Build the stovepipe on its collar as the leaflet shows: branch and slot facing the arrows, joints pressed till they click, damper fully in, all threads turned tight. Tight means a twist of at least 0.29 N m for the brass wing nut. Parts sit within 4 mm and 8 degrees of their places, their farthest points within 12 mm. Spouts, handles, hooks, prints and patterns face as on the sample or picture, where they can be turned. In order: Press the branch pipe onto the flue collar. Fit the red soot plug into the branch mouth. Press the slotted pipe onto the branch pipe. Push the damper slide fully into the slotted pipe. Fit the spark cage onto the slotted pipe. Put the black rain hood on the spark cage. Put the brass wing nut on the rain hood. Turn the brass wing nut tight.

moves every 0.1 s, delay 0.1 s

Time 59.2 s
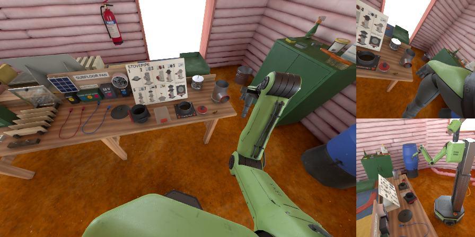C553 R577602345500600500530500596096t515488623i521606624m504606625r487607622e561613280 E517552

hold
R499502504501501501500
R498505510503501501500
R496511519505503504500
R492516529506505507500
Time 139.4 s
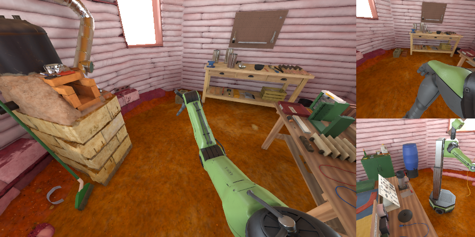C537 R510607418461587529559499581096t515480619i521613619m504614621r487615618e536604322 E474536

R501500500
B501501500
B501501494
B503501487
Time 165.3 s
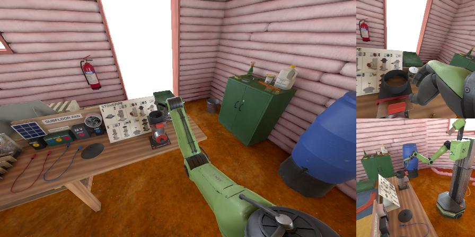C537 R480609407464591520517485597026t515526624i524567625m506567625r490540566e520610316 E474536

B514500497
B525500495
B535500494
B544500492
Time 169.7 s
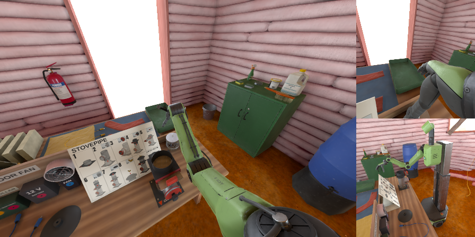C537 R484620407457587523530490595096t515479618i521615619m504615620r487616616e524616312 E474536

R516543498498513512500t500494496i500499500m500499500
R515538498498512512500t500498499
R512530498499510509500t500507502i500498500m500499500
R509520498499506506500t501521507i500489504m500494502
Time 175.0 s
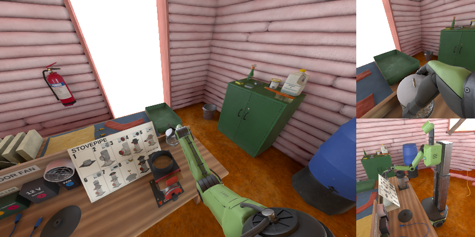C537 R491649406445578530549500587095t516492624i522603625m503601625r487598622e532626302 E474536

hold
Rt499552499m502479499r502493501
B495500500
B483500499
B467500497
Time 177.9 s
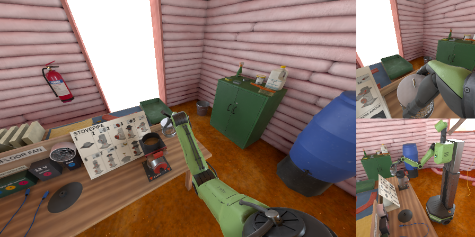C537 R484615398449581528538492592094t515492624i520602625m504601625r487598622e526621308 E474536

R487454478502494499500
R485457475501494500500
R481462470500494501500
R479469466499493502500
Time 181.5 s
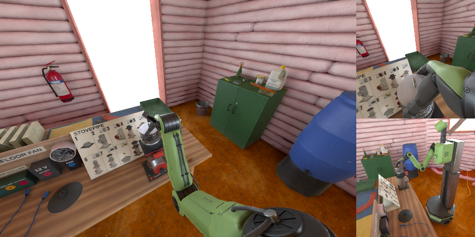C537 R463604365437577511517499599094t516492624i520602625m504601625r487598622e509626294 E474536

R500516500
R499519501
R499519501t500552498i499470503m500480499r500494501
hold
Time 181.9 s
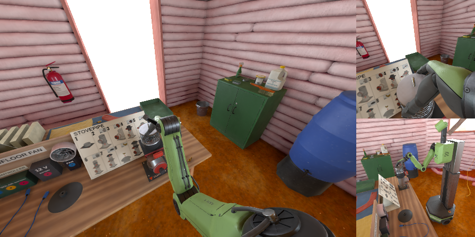C537 R463605365436576512517498599094t519494625i522603625m505602625r488599622e509627294 E474536

hold
hold
R499520502
R499521502
R499522503
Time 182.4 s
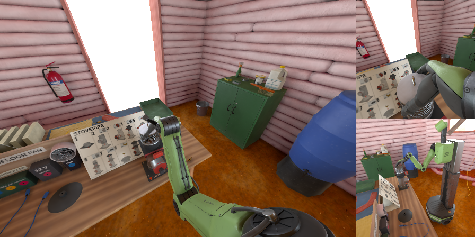C537 R463605365436576512516498599093t520496625i523605624m505603625r488600622e508628293 E474536

hold
hold
R499514503
R499507503
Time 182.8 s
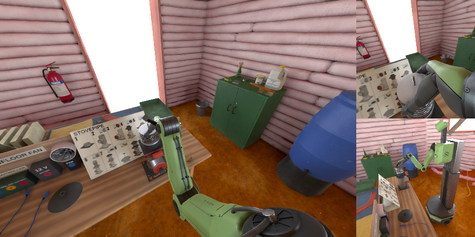C537 R462605365436576512516498599093t520496625i523605624m505604625r488601621e508627294 E474536

R499500503
R499495502
R499494502
Rt503551498i499469504r501493501
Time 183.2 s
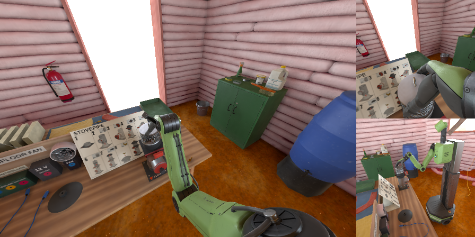C537 R464604365438577510517500599094t515494625i521604624m503603625r487600622e509626295 E474536

R500495501
hold
R500496501t504540502i499478504m501485500r501496501
R500498500500500500500t501514503i500493502m500495501r500499500
R499499499t500501500i500501500m500502500r500501500
R499500499499500500500t499500500i500502500m500503500r500503500
Rt500499499i500502499m500504499r500504500
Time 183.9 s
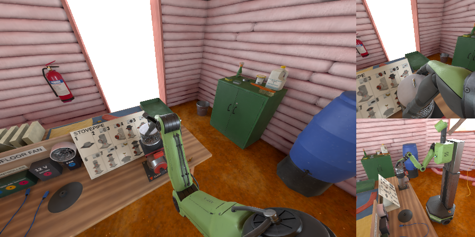C537 R464604365437577511517500599096t515491624i521606624m503604625r487600622e509626295 E474536

Rt500498499i500502499m500504499r500505500
R499500499t500490495i500512494m500509496r500512496
Ri500513492
Ri500512492m501505497r501507496
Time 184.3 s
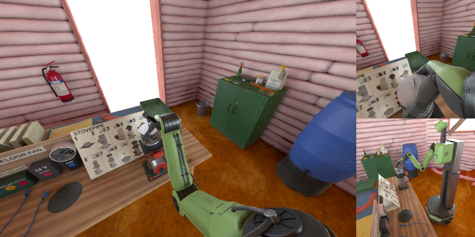C537 R464603365437577510517501599096t515484621i521611622m503611623r487610620e509626295 E474536

R499496500t500498499i500500498
R500491500i500496502
R500484500
R500478500
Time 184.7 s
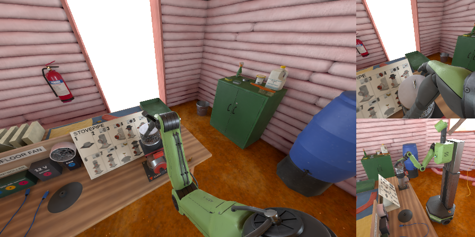C537 R463602365437577510517501599096t515480619i521616618m504614621r487614617e508625296 E474536

R500473500
R500471500
R500472500
R499475500
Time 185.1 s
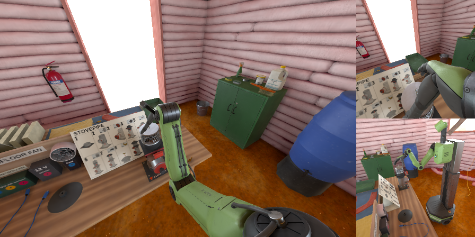C537 R464590365437577510517501599096t515480619i521613620m504614621r487614617e505616304 E474536

R499481500
R499488500
R500494500
hold
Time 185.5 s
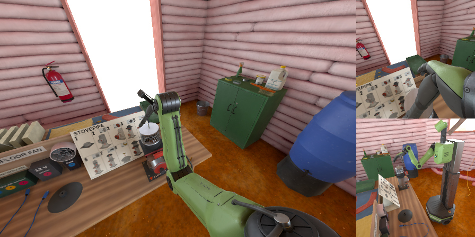C537 R463582365437577510517501599096t515480619i521613620m504614621r487614617e503612307 E474536

hold
hold
B501500502
B503500510
B505500522
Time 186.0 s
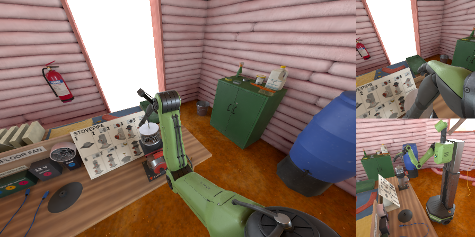C537 R463582365437577510517501599096t515480619i521613620m504614621r487614617e502612308 E474536

R498501500 B508500535
B511500546
R498500500500500500500 B513501555
B515501564
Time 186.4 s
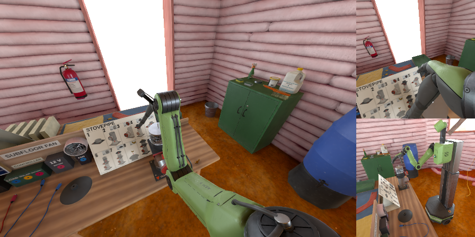C537 R463582365437577510517501599096t515480619i521613620m504614621r487614617e500612308 E474536

R498500500 B517501570
B518501575
B519501579
B519502581
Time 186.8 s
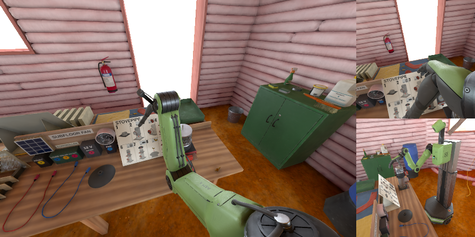C537 R463582365437577510516501599096t515480619i521613620m504614621r487614617e499612308 E474536

B519502581
B519502579
B518502574
B517501568
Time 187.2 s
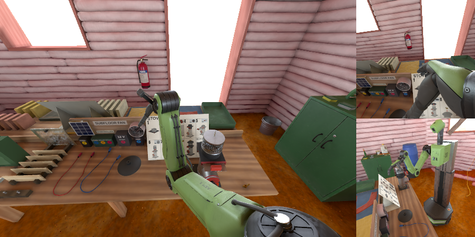C537 R463582365437577510516501599096t515480619i521613620m504614621r487614617e500612308 E474536

B515501562
B513501554
B510501544
R501499499 B508501533
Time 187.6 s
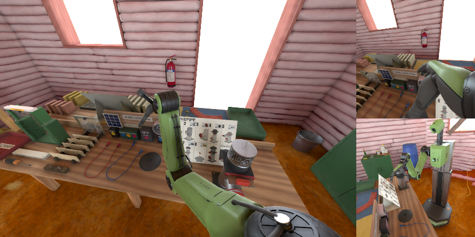C537 R463582365437577510516501599096t515480619i521613620m504614621r487614617e503612307 E474536

B505501522
B503501510
R502500499
hold
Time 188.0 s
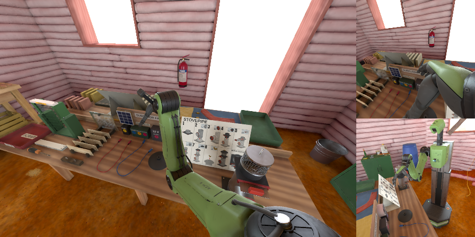C537 R463582365437577510517501599096t515480619i521613620m504614621r487614617e503612307 E474536

hold
hold
hold
hold
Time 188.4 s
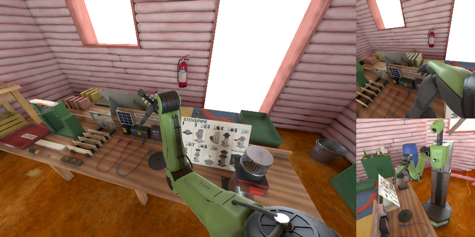C537 R464582365437577510517501599096t515480619i521613620m504614621r487614617e503612307 E474536

Rt500501501i501498502m500499501r500495502
Rt500504502i501496503m501497502r500466502
Rt500506503i502493503m502494503r501434480
Rt500506503i502494503m502494503r502436453
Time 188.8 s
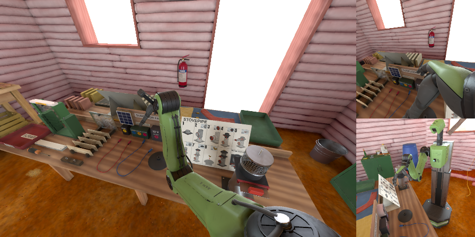C537 R463582365437577510517501599096t515482620i522611622m505612622r487591620e503612307 E474536

Rm501495502r504465453
Rr502491473
Rr500499492
Rr500500494
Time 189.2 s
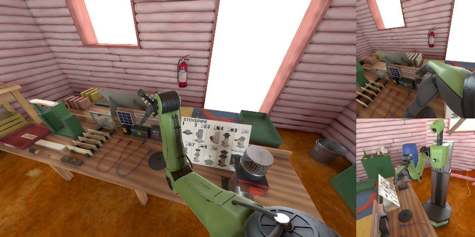C537 R463582365437577510517501599096t515487623i524606624m506606625r490540571e503612307 E474536

R500502501500500499500t500507501i500493501m500492500
R500508502500498497500t500512501i500488501m500487500
R499517504501496495500t500514501i500487500m500487500
R499528507501494492500t501511501i500488500m500487500
